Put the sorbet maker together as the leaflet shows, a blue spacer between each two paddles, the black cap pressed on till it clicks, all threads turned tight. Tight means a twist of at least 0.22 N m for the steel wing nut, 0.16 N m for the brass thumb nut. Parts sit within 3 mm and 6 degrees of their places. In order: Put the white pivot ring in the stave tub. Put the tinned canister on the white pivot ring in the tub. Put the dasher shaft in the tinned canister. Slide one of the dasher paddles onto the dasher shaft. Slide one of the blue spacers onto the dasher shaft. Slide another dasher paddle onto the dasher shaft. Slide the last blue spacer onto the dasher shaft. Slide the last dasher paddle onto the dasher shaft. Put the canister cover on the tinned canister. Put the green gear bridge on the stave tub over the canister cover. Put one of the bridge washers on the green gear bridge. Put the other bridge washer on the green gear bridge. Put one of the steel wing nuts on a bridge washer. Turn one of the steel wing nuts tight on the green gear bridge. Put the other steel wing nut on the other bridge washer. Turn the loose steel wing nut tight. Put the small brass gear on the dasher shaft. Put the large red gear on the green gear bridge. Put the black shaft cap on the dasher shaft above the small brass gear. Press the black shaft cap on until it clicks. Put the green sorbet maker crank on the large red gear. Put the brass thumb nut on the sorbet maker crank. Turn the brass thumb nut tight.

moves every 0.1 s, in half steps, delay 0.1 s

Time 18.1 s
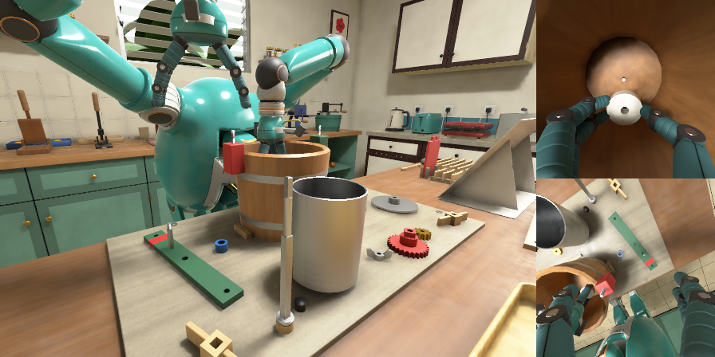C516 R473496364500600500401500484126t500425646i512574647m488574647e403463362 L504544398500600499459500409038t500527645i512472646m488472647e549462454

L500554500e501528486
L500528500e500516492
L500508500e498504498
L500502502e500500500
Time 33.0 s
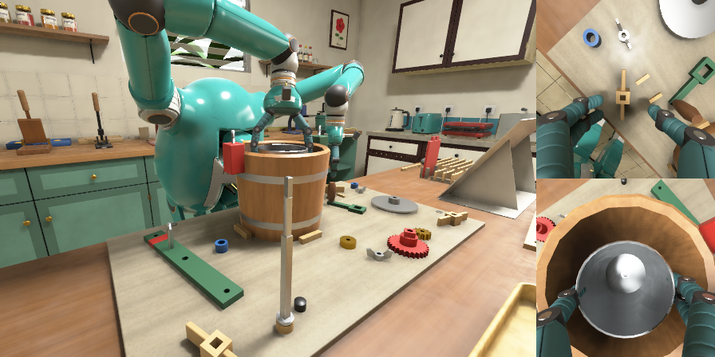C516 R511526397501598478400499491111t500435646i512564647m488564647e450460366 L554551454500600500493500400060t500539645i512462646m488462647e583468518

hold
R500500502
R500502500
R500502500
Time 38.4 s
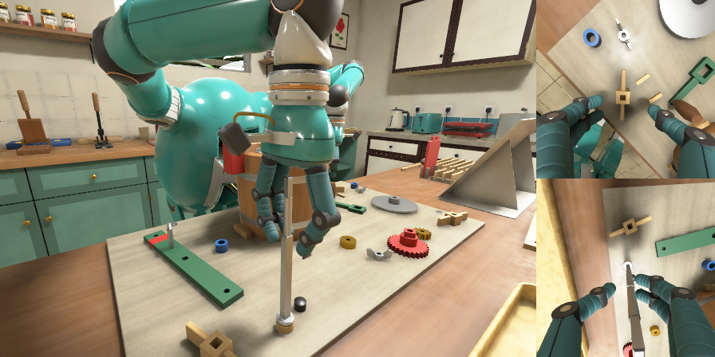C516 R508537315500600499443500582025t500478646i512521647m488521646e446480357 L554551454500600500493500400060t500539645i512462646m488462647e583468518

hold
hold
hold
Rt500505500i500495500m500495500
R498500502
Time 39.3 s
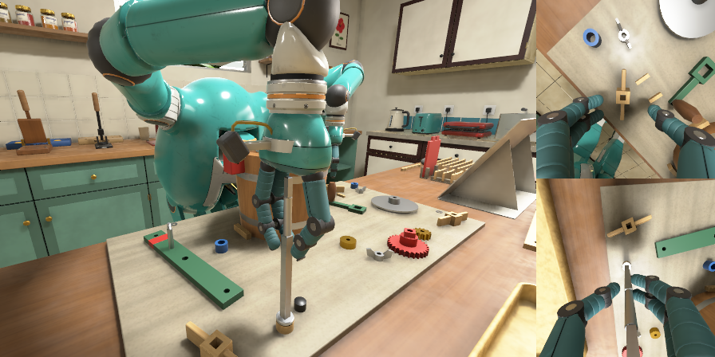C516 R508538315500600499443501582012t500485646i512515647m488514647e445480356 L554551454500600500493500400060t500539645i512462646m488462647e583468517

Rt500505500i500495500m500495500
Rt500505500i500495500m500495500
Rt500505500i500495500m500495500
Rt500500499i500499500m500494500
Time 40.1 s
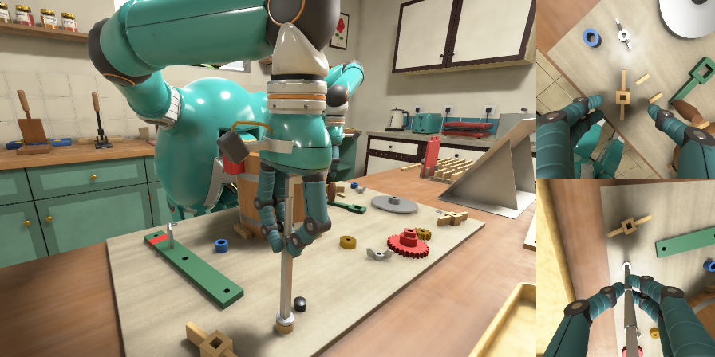C516 R508539315500600499443500582000t500492645i512507646m488506646e445480356 L554551454500600500493500400060t500539645i512462646m488462647e583468517

R500496500
R500484500
R500468500i500496499
R500442500
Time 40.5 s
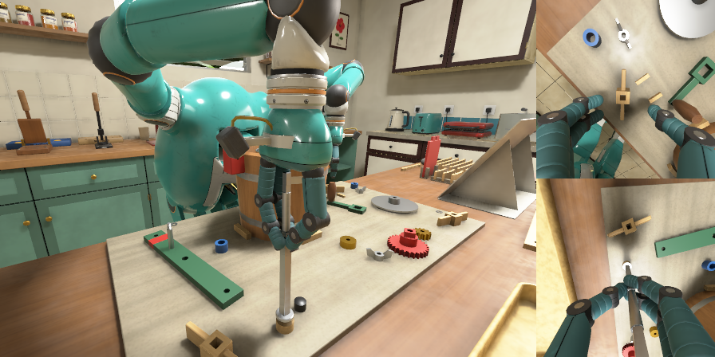C516 R508536315500600499443500582000t500495644i512505645m488505645e445480357 L554551454500600500493500400060t500539645i512462646m488462647e583468517

R502418500e517462516
R502404500m500496499
R502402502
R500402510i500496498
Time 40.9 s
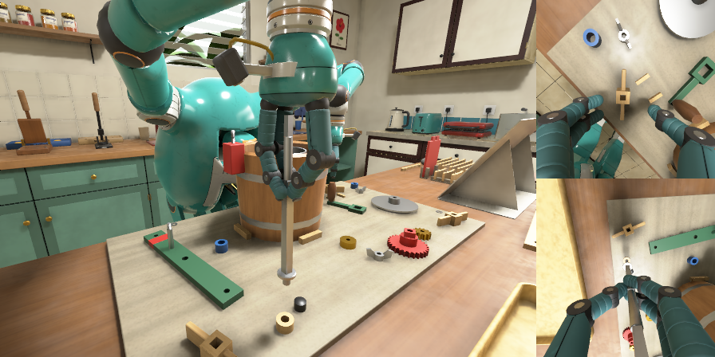C516 R508519315500600499443500582000t500495644i512505646m488505645e448473359 L554551454500600500493500400060t500539645i512462646m488462647e583468517

R500406522
R500414543t500506497
R500426561t500506498
R499444575
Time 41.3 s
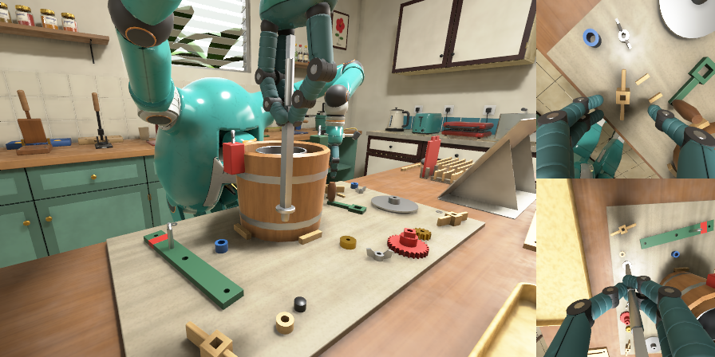C516 R508500322500600499443501582000t500495644i512504645m488504646e451465364 L554551454500600500493500400060t500539645i512462646m488462647e583468517

R497458585
R498468591m500496498
R499474594502498502500t500506497
R501478596e477474512
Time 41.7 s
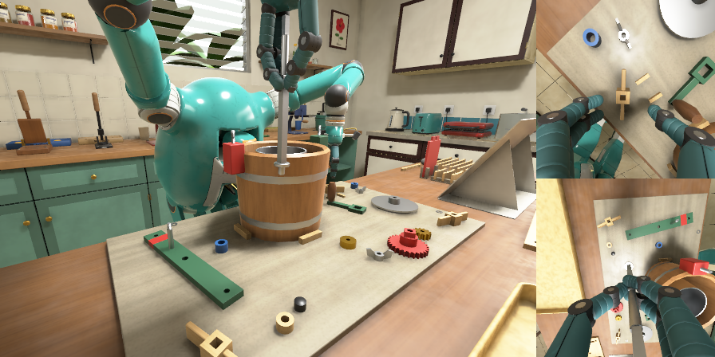C516 R508491341500600499443501582000t500495644i512504645m488504645e442458365 L554551454500600500493500400060t500539645i512462646m488462647e583468518

R499478594
R499478594
R499478594
R501478594
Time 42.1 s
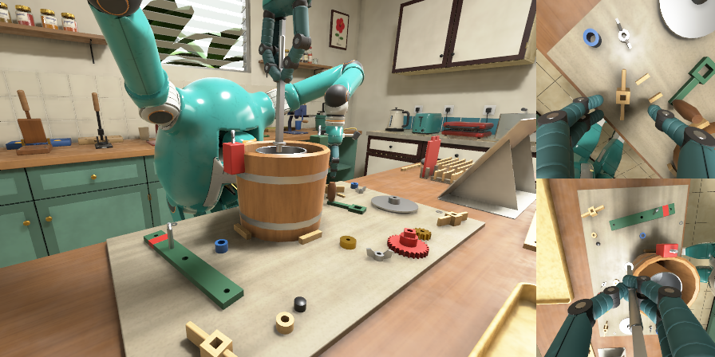C516 R508486361499600499442500581000t500496644i512504645m488504645e438453367 L554551454500600500493500400060t500539645i512462646m488462647e583468518

R501476596
R501478596
R499478594500500500500
R499480594
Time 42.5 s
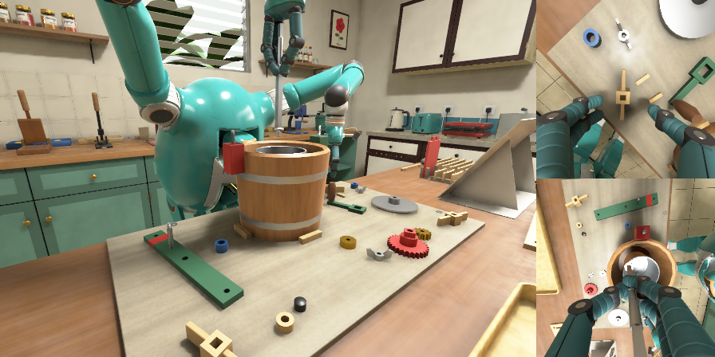C516 R509481382500600499442500581000t500496644i512504645m488504645e439448370 L554551454500600500493500400060t500539645i512462646m488462647e583468518

R500484592e512470529
R501494574
R500508549
R500536522
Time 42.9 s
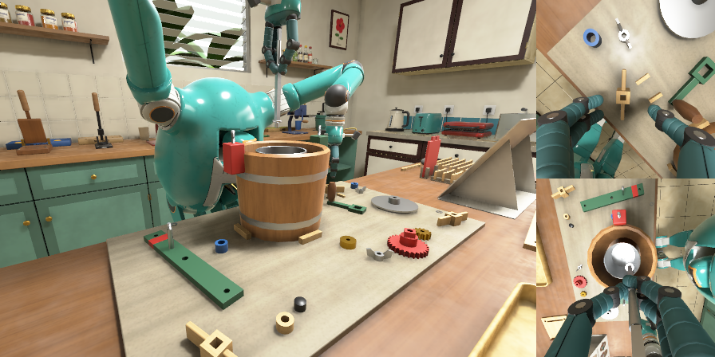C516 R509479400500600499442500581000t500496644i512504645m488504645e441442376 L554551454500600500493500400060t500539645i512462646m488462647e583468518

R499560506
R498578498
R500584498
R500590500
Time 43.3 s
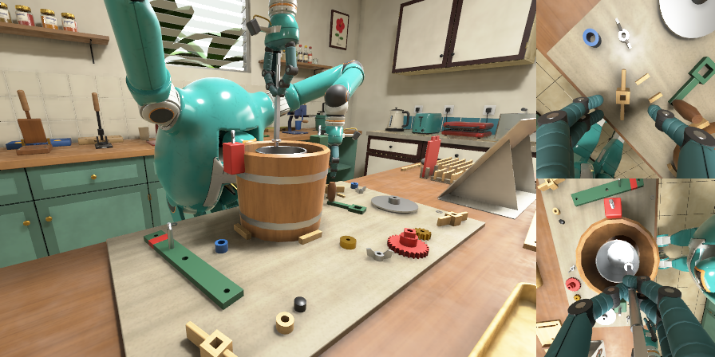C516 R509493402500600500442500581000t500496644i512504645m488504645e441446373 L554551454500600500493500400060t500539645i512462646m488462647e583468518

R500588500e502524482
R498582500
R498576500
R498564500
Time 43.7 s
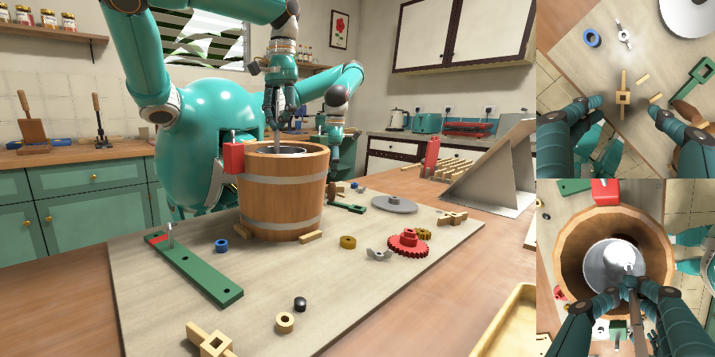C516 R509512402500600500442500581000t500496644i512504645m488504645e442451369 L554551454500600500493500400060t500539645i512462646m488462647e583468518

R500550500
R500528500
hold
hold
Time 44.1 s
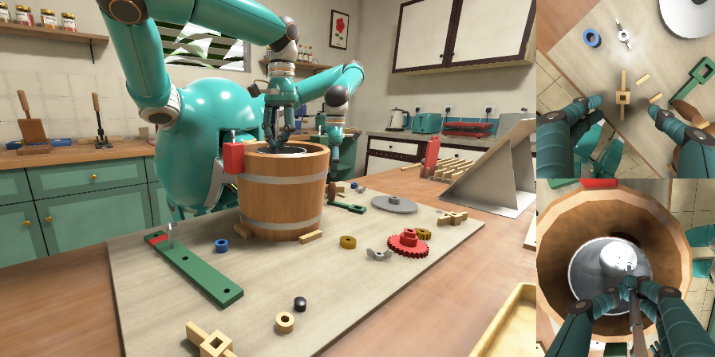C516 R509521402500600500442500581000t500496644i512504645m488504645e444456366 L554551454500600500493500400060t500539645i512462646m488462647e583468518

hold
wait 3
R506504489
R513510476500500502500
R514512470
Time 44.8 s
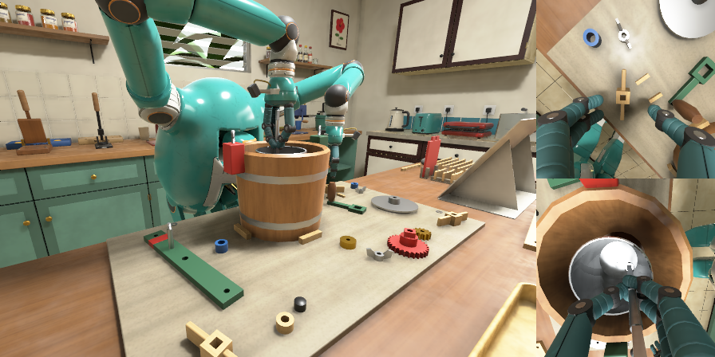C516 R509521401500600500442500581000t500496644i512504645m488504645e444456366 L554551454500600500493500400060t500539645i512462646m488462647e583468518

R513512474500500502500
R508508481
R504504489
R503506496
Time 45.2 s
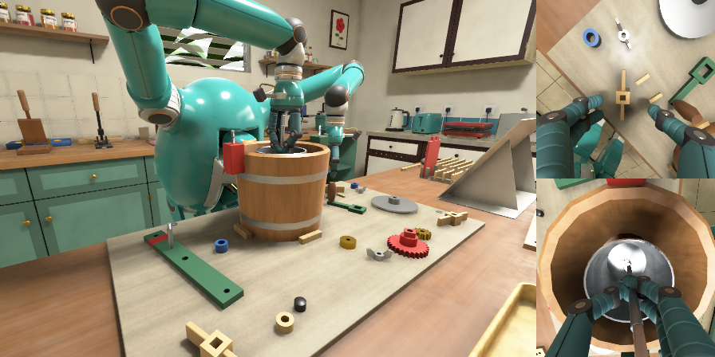C516 R512524395498600499442499581000t500496644i512504645m488504645e445458365 L554551454500600500493500400060t500539645i512462646m488462647e583468518

R500510500
R500510500
R500510500
R500510500
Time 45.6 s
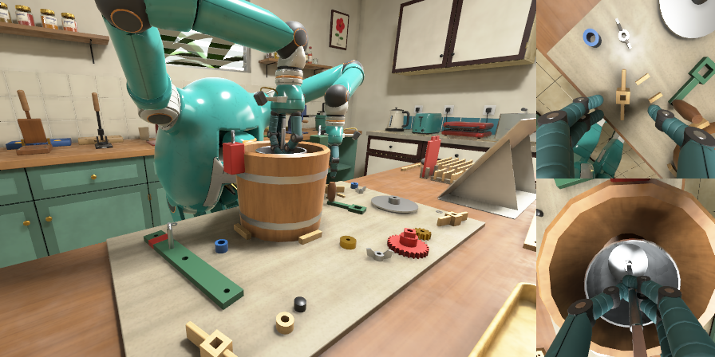C516 R512526395498600499442500581000t500496644i512504645m488504645e445459365 L554551454500600500493500400060t500539645i512462646m488462647e583468518

R500512500
R500510500
Ri500496499
R498504502
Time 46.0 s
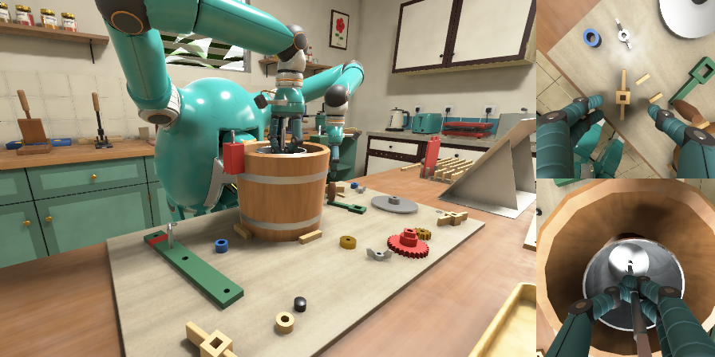C516 R513527395499600499442500581000t500497643i512504645m488503645e445460364 L554551454500600500493500400060t500539645i512462646m488462647e583468518

hold
R500502500
R500490500
R500478502e497488505
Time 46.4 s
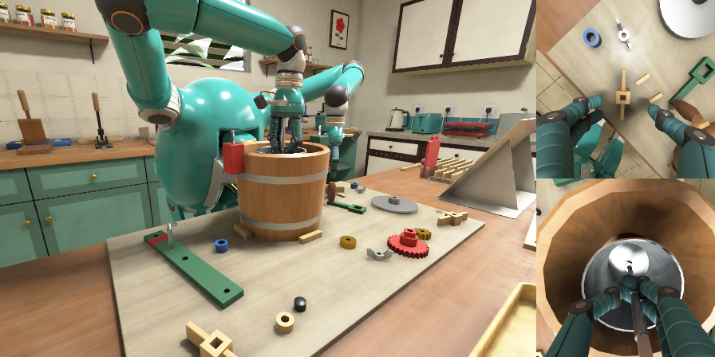C516 R512527395499600499442500581000t500497643i512504645m488503645e445460364 L554551454500600500493500400060t500539645i512462646m488462647e583468518

R498472510e496482509
R496476520e500482510
R494484529
R493490533
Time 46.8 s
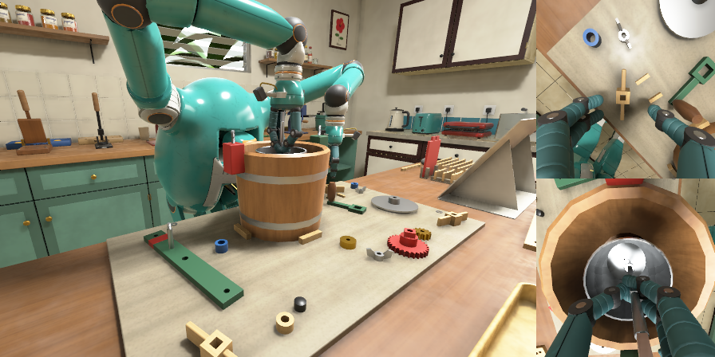C516 R512523397498600499442500581000t500497643i512504645m488503645e445457366 L554551454500600500493500400060t500539645i512462646m488462647e583468518

R496498522
hold
hold
hold
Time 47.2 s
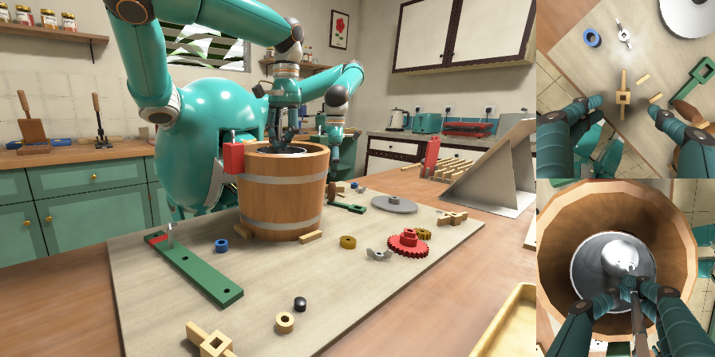C516 R511521402499600499442500581000t500497643i512504645m488503645e446456367 L554551454500600500493500400060t500539645i512462646m488462647e583468517

hold
hold
hold
hold
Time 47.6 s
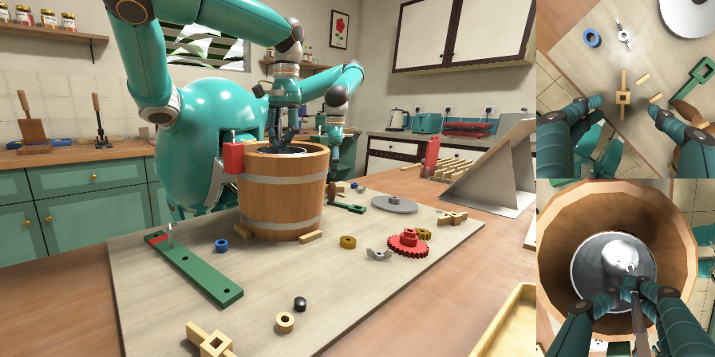C516 R511521402499600499442500581000t500497643i512504645m488503645e446456367 L554551454500600500493500400060t500539645i512462646m488462647e583468517

hold
R502504488
R505510476
R506514471
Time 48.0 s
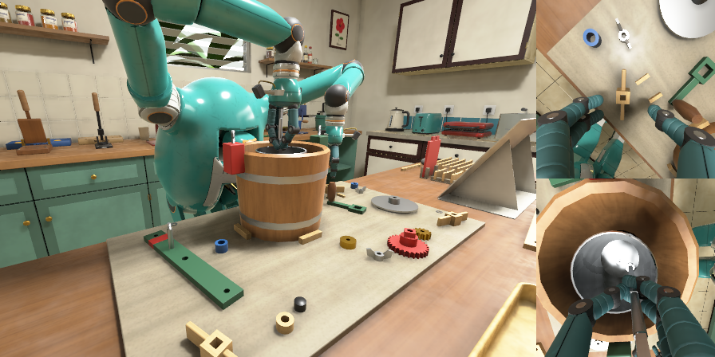C516 R511522401499600499442500581000t500497643i512504645m488503645e446456367 L554551454500600500493500400060t500539645i512462646m488462647e583468517

R508512473
R506508481
R502504490
R501506496
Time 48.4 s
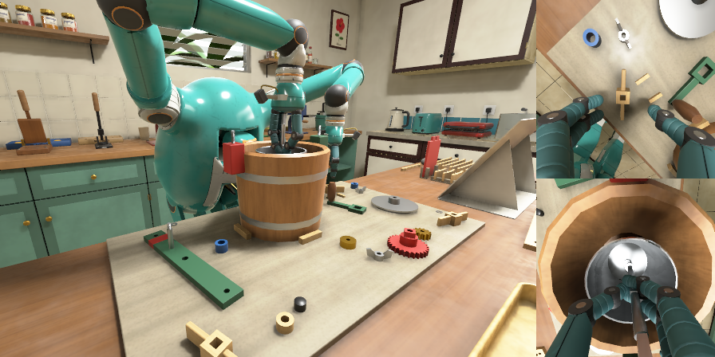C516 R513524395498600499442499581000t500497643i512504645m488503645e445458365 L554551454500600500493500400060t500539645i512462646m488462647e583468517

R500508498
R500510500
R500510502
R500512502
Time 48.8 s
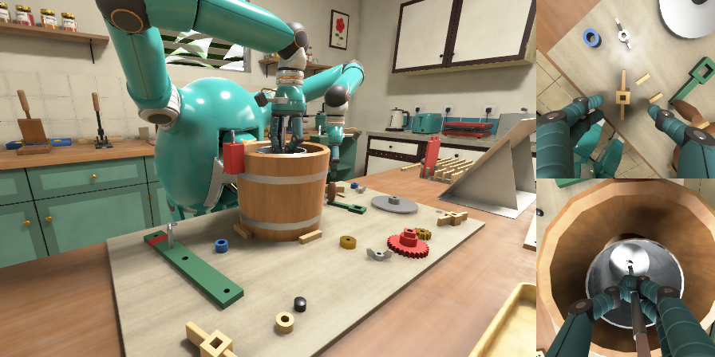C516 R513526394499600499442500581000t500497643i512504645m488503645e445459365 L554551454500600500493500400060t500539645i512462646m488462647e583468517

R500510500
R500510500
hold
hold
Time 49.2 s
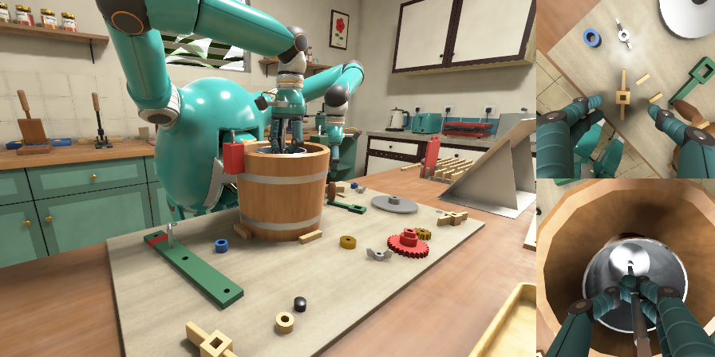C516 R513528395499600499442500581000t500497643i512503645m488503645e446460364 L554551454500600500493500400060t500539645i512462646m488462647e583468517

hold
R500494500
R498486500
R498486498
R496494497
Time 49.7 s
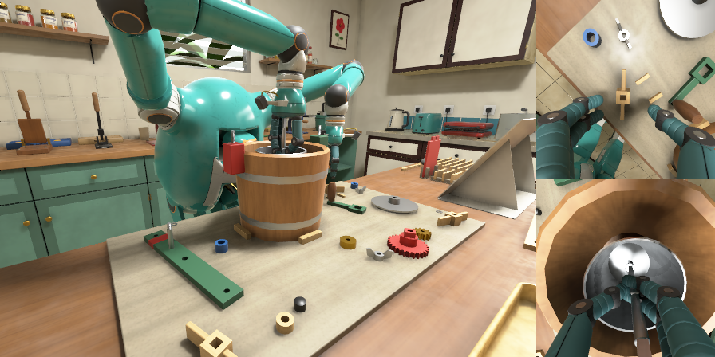C516 R513527395498600499442500581000t500497643i512503645m488503645e446460365 L554551454500600500493500400060t500539645i512462646m488462647e583468517

R496502497
R498508500
R500510500
R500510500
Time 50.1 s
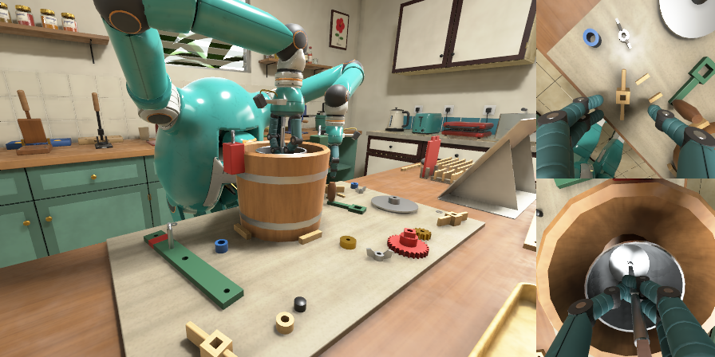C516 R512527394499600499442500581000t500497643i512503645m488503645e445460364 L554551454500600500493500400060t500539645i512462646m488462647e583468517

R500506500
hold
hold
R500494500
R500486500
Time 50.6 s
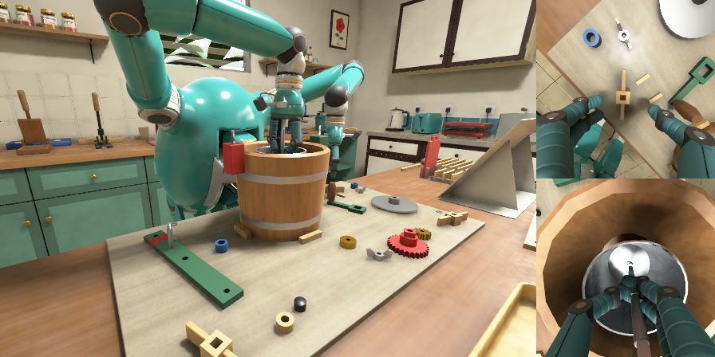C516 R512528394499600499442500581000t500497643i512503645m488503645e445460364 L554551454500600500493500400060t500539645i512462646m488462647e583468517

R502486498
R505494497
R504502499
R502508500
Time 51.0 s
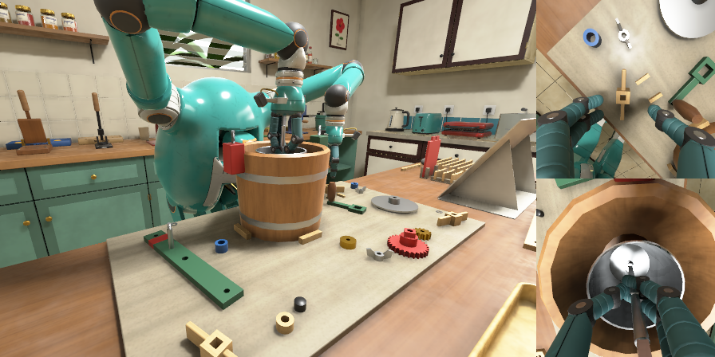C516 R513526394499600499442500581000t500497643i512503645m488503645e445460364 L554551454500600500493500400060t500539645i512462646m488462647e583468517

R500510500
R498510500
R500506500
R500502500
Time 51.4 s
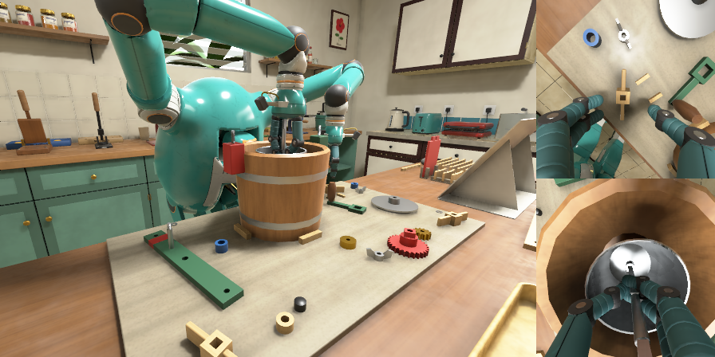C516 R513528394498600499442500581000t500497643i512503645m488503645e446461364 L554551454500600500493500400060t500539645i512462646m488462647e583468517

hold
hold
R500508500e502496502
R500516500
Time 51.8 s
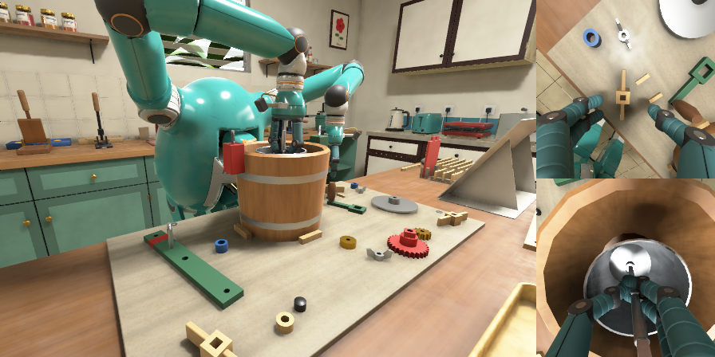C516 R513529394498600499442500581000t500497643i512503645m488503645e446461364 L554551454500600500493500400060t500539645i512462646m488462647e583468517

hold
R500504500
hold
hold
R500500498500492500500t500503499i500497499m500497499
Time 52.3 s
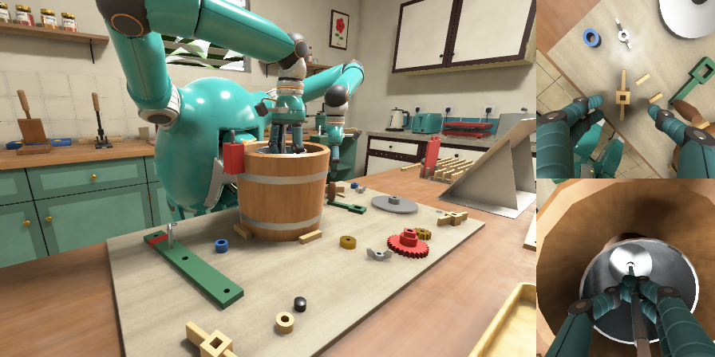C516 R513531394498600499442500581000t500497643i512503645m488503645e446461364 L554551454500600500493500400060t500539645i512462646m488462647e583468517

R502500498500482500500t500499500i500501500m500501500
R502500498502480500500t500494502i500505501m500505502
R502500498502482500500t500492502i500506501m500506502
R500500498500488500500t500492502i500506501m500506501
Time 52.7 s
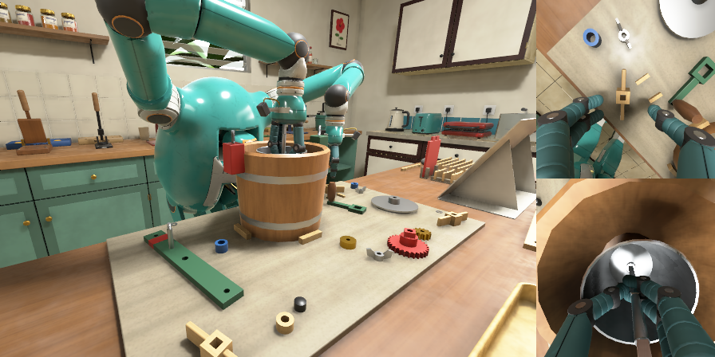C516 R513531394499600499434500575000t500496644i512505646m488505645e446462364 L554551454500600500493500400060t500539645i512462646m488462647e583468517

Rt500494502m500505501
Rt500496501i500503501m500504501
hold
Ri500509500
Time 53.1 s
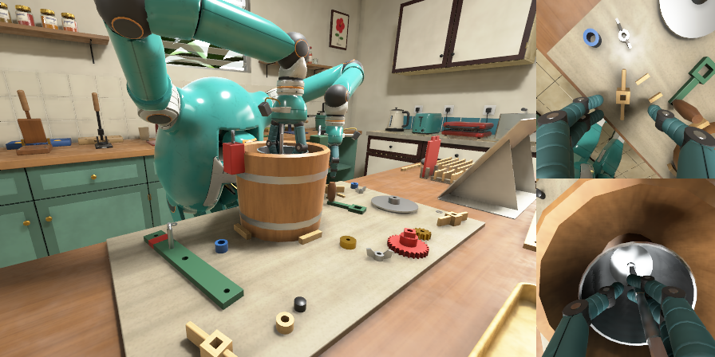C516 R513531393499600499430500572005t500488646i512510647m488510647e446462364 L554551454500600500493500400060t500539645i512462646m488462647e583468517

Ri500507499
Ri500507499m500501500
Ri500507499m500500499
Ri500508499m500499500
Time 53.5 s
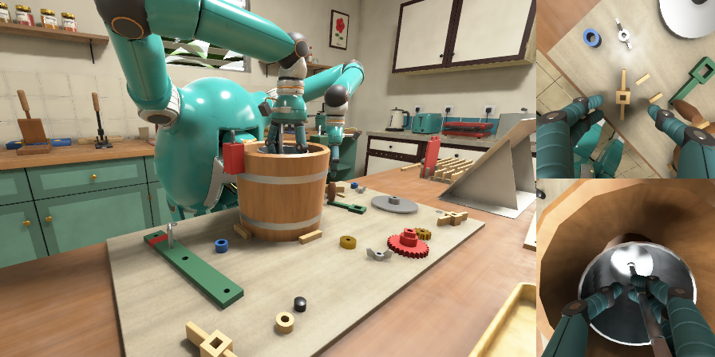C516 R513531393499600499430500572008t500487646i512515645m488511647e446462364 L554551454500600500493500400060t500539645i512462646m488462647e583468517

Ri500509500m500499500
Ri500512501
hold
hold
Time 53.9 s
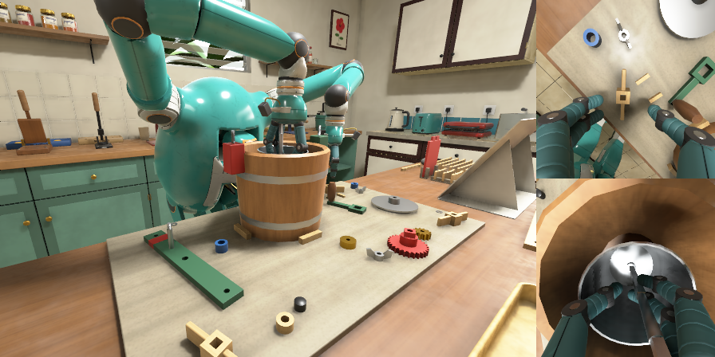C516 R513531393499600499430500572013t500487646i512526645m488510646e446462364 L554551454500600500493500400060t500539645i512462646m488462647e583468517

Ri500503502
hold
Ri500500501
hold
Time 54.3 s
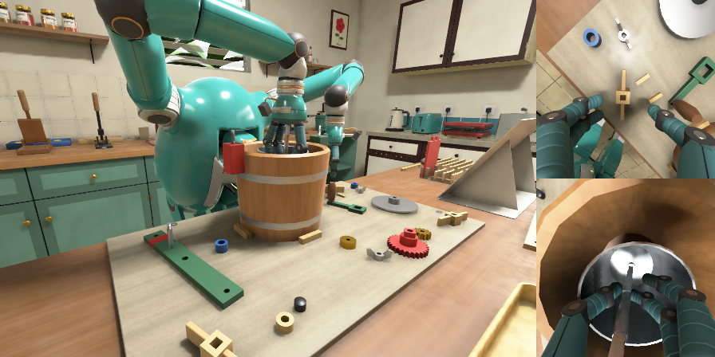C516 R513531393499600499430500572016t500487646i512531647m488510646e446462364 L554551454500600500493500400060t500539645i512462646m488462647e583468517

hold
hold
R495500505t500492499i500489499m500509500 L500520502t500495500i500505500m500505500
R489498512t500490499i500489500 L499540506
R492498509t500490499m500508500 L499548506t500495500i500505500m500505500
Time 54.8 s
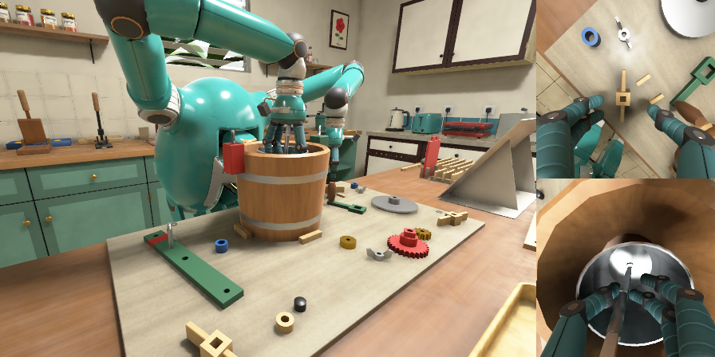C516 R512531394499600499430500572019t500484646i512525647m488514646e446462364 L554554454500600500493500400056t500537645i512464646m488464647e583468517

L499544504t500495500i500505500m500505500
R500500500t500496500 L500538502t500495500i500505500m500505500
R500498500t500498500 L498528502i500503500m500503500
Rt500499500 L500514500i500502500m500502500
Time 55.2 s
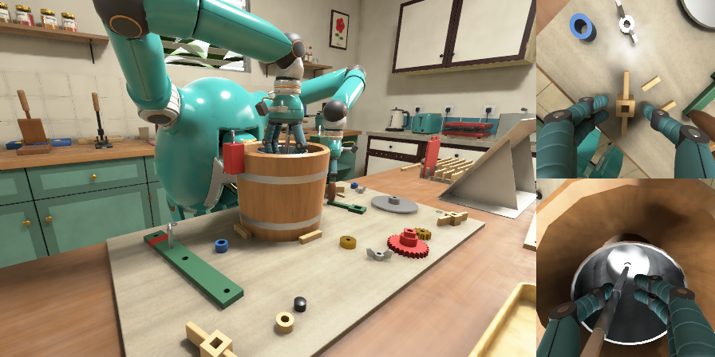C516 R512530395499600499430500572026t500476645i512519647m488519646e445461364 L554563455500600500493500400045t500531645i512470647m488470647e585473515

R500492500t500501500 L500504500t500496499i500503499m500504499
R500470500 Lt500499500i500501500m500501500
R502444500t500502501 Lt500501500
R502412500t500502501
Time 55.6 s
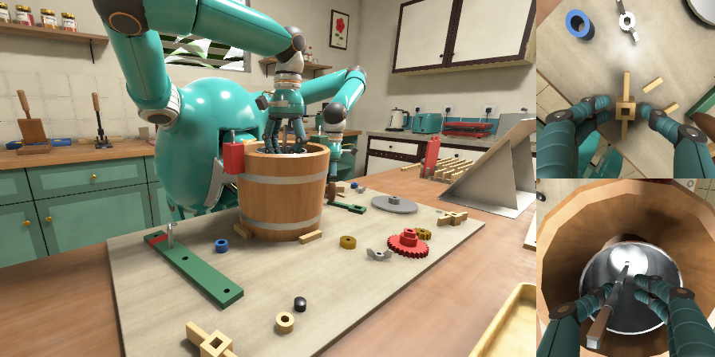C516 R512526395499600499430500572025t500477645i512519647m488519646e445460364 L554564455500600500493500400040t500529645i512471646m488472646e585473514

R500392500t500502500e489458522
R500398500t500502500e489458524
R500420500
R500456500
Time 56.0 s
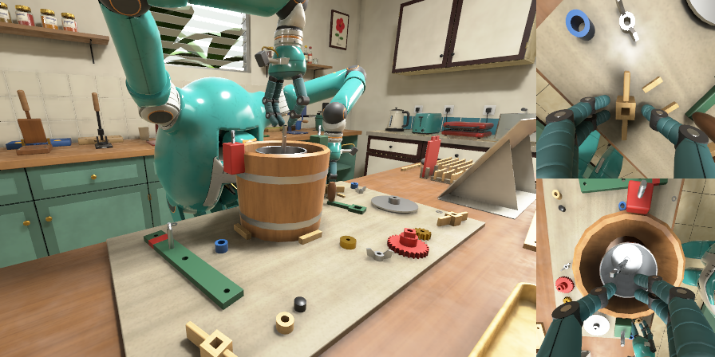C516 R512505395499600499430500572023t500479645i512519647m488519646e443452368 L554564455500600500493500400042t500530645i512471647m488471647e585474514

R500486500
hold
R500500500
Lt500497500i500504500m500504500
L500502500t500496500i500505500m500505500
Li500505500m500505500
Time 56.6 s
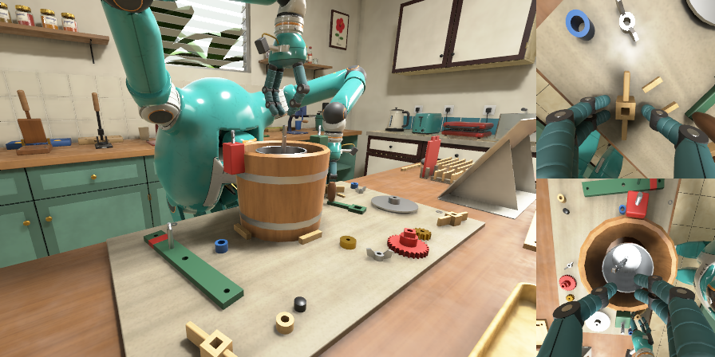C516 R512501395499600499430500572022t500479646i512519647m488519646e443451369 L554564455500600500493500400041t500530645i512472647m488472647e585474514

L500502500t500496500i500505500m500505500
Lt500496500i500505500m500505500
Lt500496500i500505500m500505500
Lt500496500i500505500m500505500
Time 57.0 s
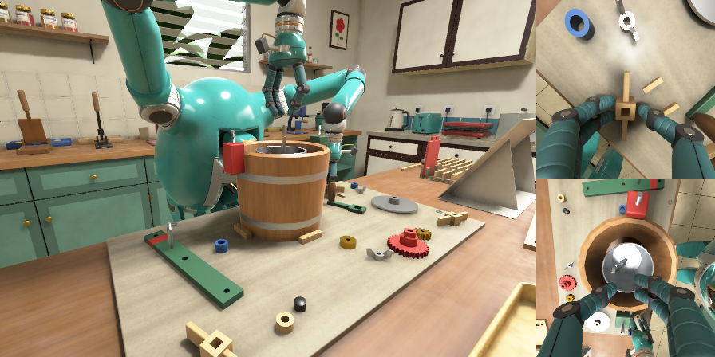C516 R512501395499600499430500572022t500479646i512519647m488519646e443451369 L554564455500600500493500400030t500525645i512478646m488478647e585474514

Lt500496501i500505500m500505500
Lt500501501i500505500m500506500
Lt500497499i500503499m500504499
Lt500491496i500506497m500506497
Lt500485494i500508496m500508496
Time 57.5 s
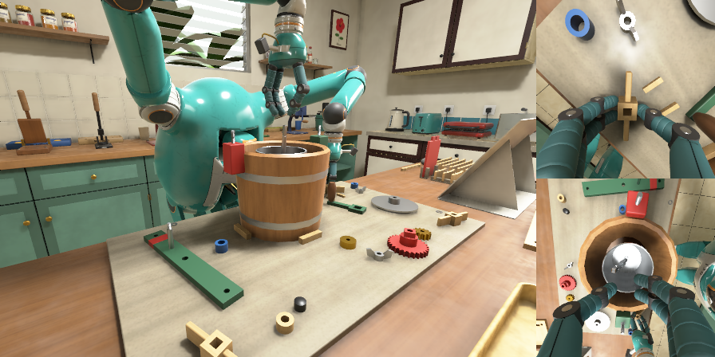C516 R512501395499600499430500572022t500479646i512519647m488519646e443451369 L554564455500600500493500400024t500523646i512483647m488483647e585474514

Lt500487495i500508497
R499502496500498500500t500496500i500504500m500504500 L500494500500498500500t500487496i500509498m500510497
R495514474500486500500t500490500i500510500m500510500 L500466500500496500500i500509497e495480515
R488528451502472500500t500491500m500509500 L500432500500494500500e487468522
